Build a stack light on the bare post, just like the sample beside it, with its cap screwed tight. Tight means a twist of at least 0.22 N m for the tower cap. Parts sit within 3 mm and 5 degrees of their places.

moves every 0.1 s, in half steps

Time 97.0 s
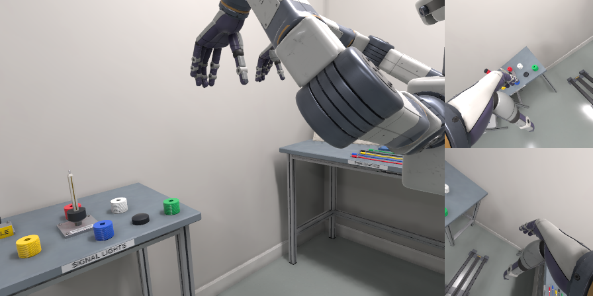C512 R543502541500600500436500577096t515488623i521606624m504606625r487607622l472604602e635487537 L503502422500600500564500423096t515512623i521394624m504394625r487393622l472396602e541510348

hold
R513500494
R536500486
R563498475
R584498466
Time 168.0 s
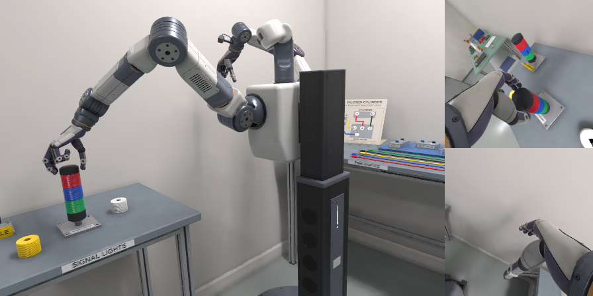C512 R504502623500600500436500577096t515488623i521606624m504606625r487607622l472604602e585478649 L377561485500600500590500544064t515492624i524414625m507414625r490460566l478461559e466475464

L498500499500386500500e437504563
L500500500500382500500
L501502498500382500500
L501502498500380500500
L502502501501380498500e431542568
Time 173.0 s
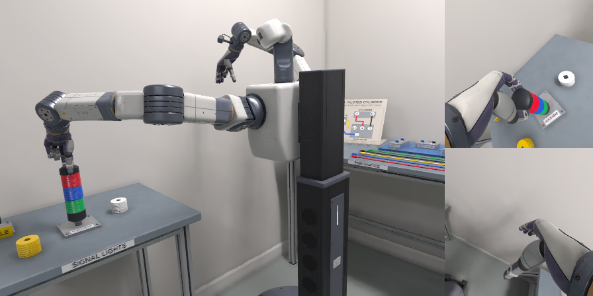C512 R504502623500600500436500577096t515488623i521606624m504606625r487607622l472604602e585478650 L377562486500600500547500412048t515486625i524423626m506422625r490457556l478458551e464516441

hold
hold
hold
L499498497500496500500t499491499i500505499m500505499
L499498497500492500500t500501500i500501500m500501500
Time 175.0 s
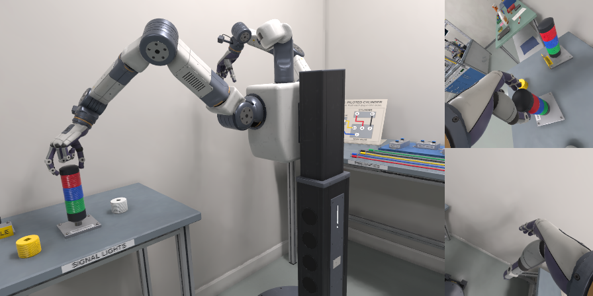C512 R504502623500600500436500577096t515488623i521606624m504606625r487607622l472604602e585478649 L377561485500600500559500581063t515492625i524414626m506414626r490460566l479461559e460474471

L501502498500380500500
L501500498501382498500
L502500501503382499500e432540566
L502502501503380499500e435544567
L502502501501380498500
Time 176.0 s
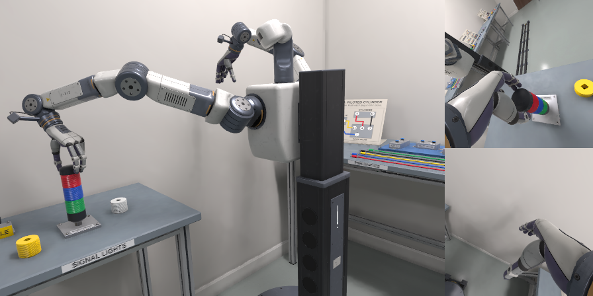C512 R504502623500600500436500577096t515488623i521606624m504606625r487607622l472604602e585478649 L377562485500600499406500535063t515492625i524414626m506414626r490460566l479461559e433498495

L503500499503484499500
hold
L500500500500500500500
hold
Lt500496500i500504500m500505500
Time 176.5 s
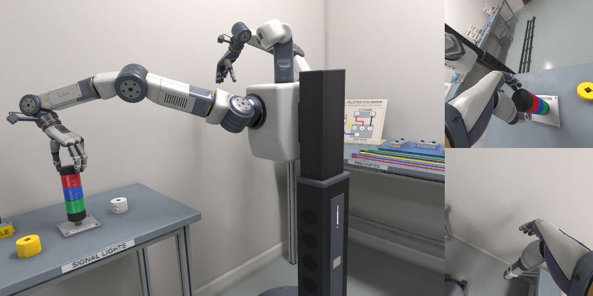C512 R504502623500600500436500577096t515488623i521606624m504606625r487607622l472604602e585478649 L377562485500600500405500531063t515492625i524414626m506414626r490460566l479461559e433500495

L500500500500504500500
L500500500500506500500t500496500i500504500m500505500
L500500500500506500500t500496500i500505500m500506500
L500498500500506500500t500501500m500506500
L500498500500508500500i500505500m500502500
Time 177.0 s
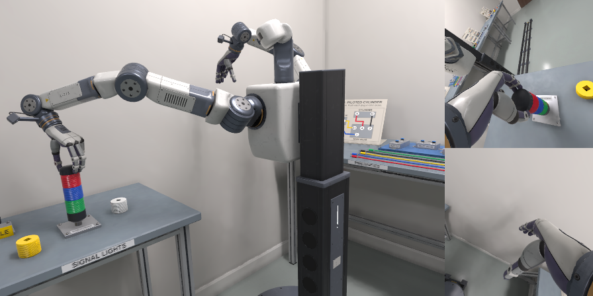C512 R504502623500600500436500577096t515488623i521606624m504606625r487607622l472604602e585478649 L377562485500600500407500536053t516489625i524421626m506422626r490460566l479461559e433499495

L500500500500508500500i500505500m500500499
L500500500500510500500i500506500
L499500502500518500500t499495499i500502499m500504499
L497500501500532500500t500487499i500504499m500507499r500500497l500500498
L500500500500550500500t500482498i499508498m500509498
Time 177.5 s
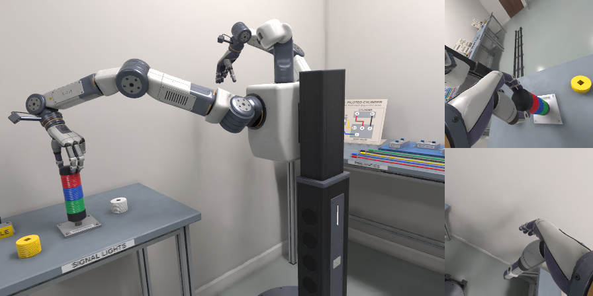C512 R504502623500600500436500577096t515488623i521606624m504606625r487607622l472604602e585478649 L377562485500600500415500552050t516488624i524423625m506423625r490460564l479461558e434496495

L500500500500576500500t500483498i499509499m500509498r500500497l501500497e530446490
L500498500500596500500t500482498i499510499m500511498r500500497
L500498500500606500500r500500497l501499498
L500498500502608501500r500500497l500500498e555440459
L500498500502608501500
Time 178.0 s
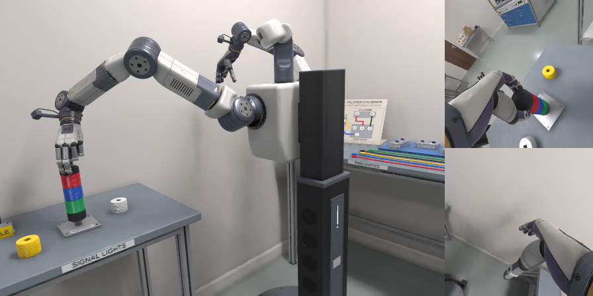C512 R504502623500600500436500577096t515488623i521606624m504606625r487607622l472604602e585478649 L377562485501600500483500599049t516488625i524424625m507424625r490460560l479460555e444482488

L500498500499610502500r500499497l500500498
L499498502499610502500e564466435
L500498500500608500500
L502498501502608501500r500499498l500499498e566488425
L502498501502608501500
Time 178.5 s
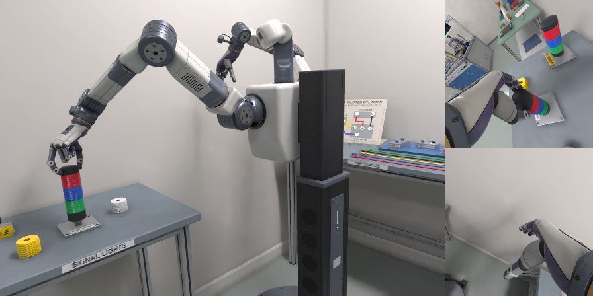C512 R503502623500600500436500577096t515488623i521606624m504606625r487607622l472604602e585478649 L376562485500600500570500571049t517488625i524424626m507424625r490459557l478459552e459475472

L502498501502608501500
L502498501500606500500t498482497r499499499l500499499
L502498501500596500500
L503498499500586500500
L503498499502580501500
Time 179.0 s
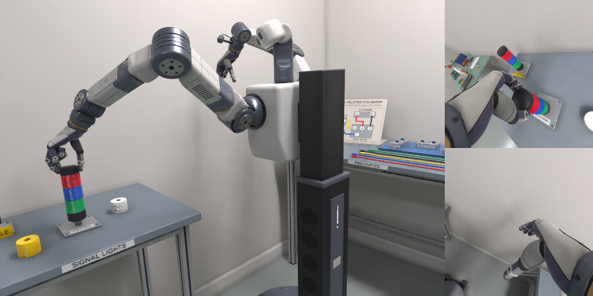C512 R503502623500600500436500577096t515488623i521606624m504606625r487607622l472604602e585478650 L376562485500600499600500495049t517487624i524423626m506424626r490458556l478458551e471484452

L503498499502578501500
L503498497501578498500
L503498499501580498500
L503498499501582498500t495484498i499511498r500499500
L503498499500574500500
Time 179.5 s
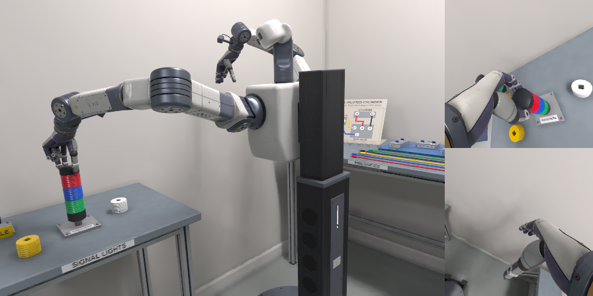C512 R503502623500600500436500577096t515488623i521606624m504606625r487607622l472604602e585478650 L376562485500600500575500433048t520487624i523423626m506424626r490457556l478458551e470506440

L503498499501566498500t493484498m500510497
L504498500501552498500
L504498500501542498500t490484497i500511498
L503498499501530498500
L503498499501522498500t488484497
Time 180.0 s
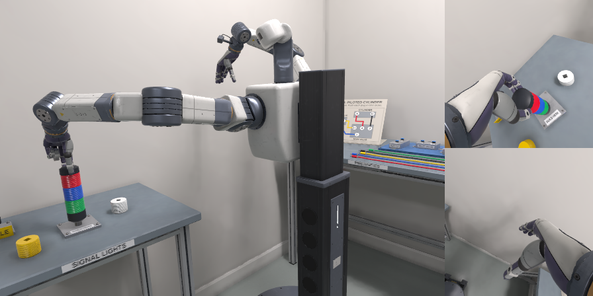C512 R503502623500600500436500577096t515488623i521606624m504606625r487607622l472604602e585478649 L376562486500600500547500411047t521486624i523423625m505425625r490457556l478458551e464516441

hold
L503498499500508500500t487484497
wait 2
L503496499t494487498i500510499m501508498
L503494499t494494499i500504499m501504499
L503492497t500501500i500499500m500499500
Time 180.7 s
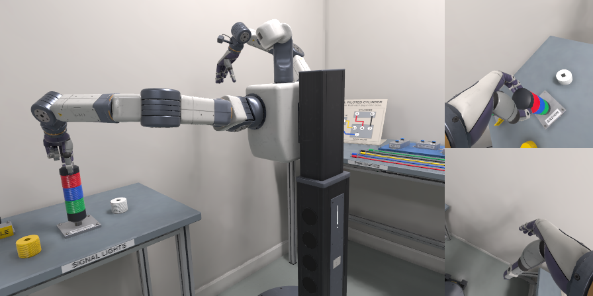C512 R503502623500600500436500577096t515488623i521606624m504606625r487607622l472604602e585478649 L376562486499600500543500410048t522487624i523423626m505424625r490457556l478458551e463517442

L505486498t499502500i500498500m500497500
L506466500t500504500i500496500m500496500
L510444502501498498500t498512500i500488500m501486500r500501502l500501501
L532430506501488498500t496513500i500484499m501483499r500502506l501502505
L560428512500478500500t496509500i500489500m501488500r500501505l500501504
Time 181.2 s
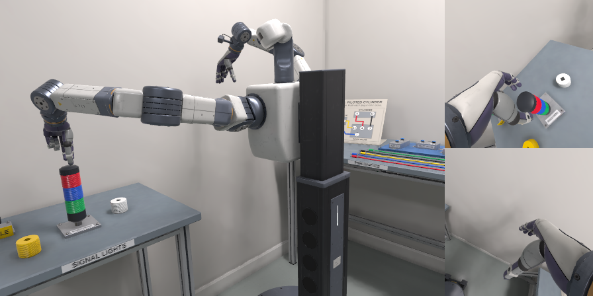C512 R504502623500600500436500577096t515488623i521606624m504606625r487607622l472604602e585478649 L379552486500600500545500411073t519498625i524409626m505409626r490459558l478460553e465515441

L588434517500470500500t496503500i500497500m501496500l501502504e593444465
L600442519500466500500r500500502l501502503
L593454519500468500500i500501500r500500502l501501503
L575464516501474498500r500500502
L551476511501482498500r500500502
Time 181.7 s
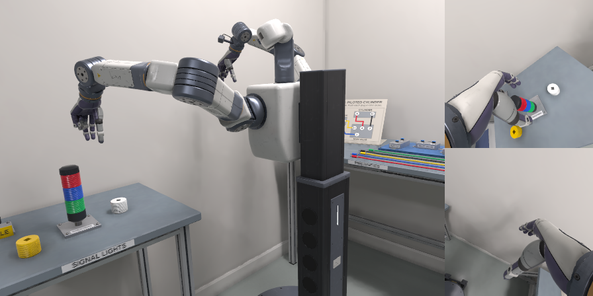C512 R504502623500600500436500577096t515488623i521606624m504606625r487607622l472604602e585478649 L401539490500600499567500426080t515501625i524406625m506405626r490459563l479461558e487502434

L531486508501488498500r500500502l500500501
L514494503l500500501
Lr500501501
Lr500501501
hold
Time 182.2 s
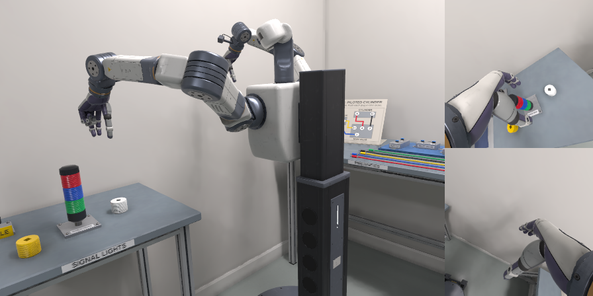C512 R504502623500600500436500577096t515488623i521606624m504606625r487607622l472604602e585478649 L405537491500600500571500429080t515501625i524406625m506405626r490460566l478461559e492500434

hold
hold
hold
hold
hold
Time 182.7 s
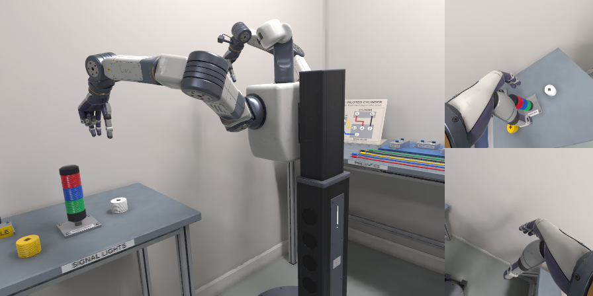C512 R504502623500600500436500577096t515488623i521606624m504606625r487607622l472604602e585478649 L405537491500600500571500429080t515501625i524406625m506405626r490460566l478461559e491500434

hold
hold
hold
hold
hold
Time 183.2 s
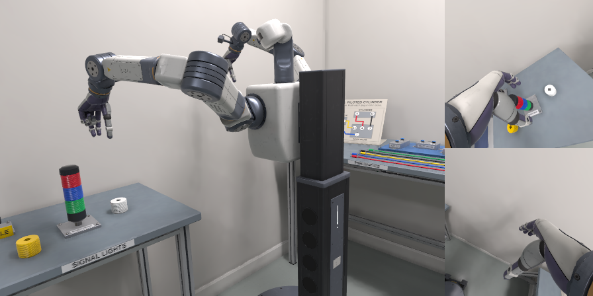C512 R504502623500600500436500577096t515488623i521606624m504606625r487607622l472604602e585478649 L405537491500600500571500429080t515501625i524406625m506405626r490460566l478461559e491500434

done
